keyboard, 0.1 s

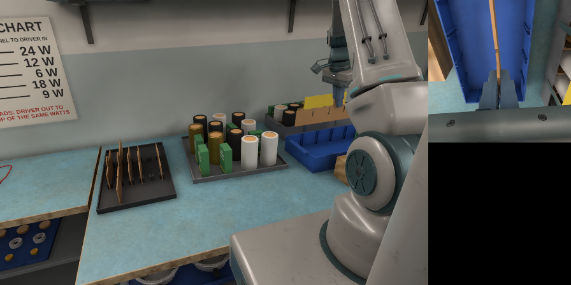R 424 294 856, 17 98 5, -34 1 94, 2. Base. Camera 486, -1 45 89, 100 3 0

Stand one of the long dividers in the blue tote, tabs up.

> d4 f10 w1 x2
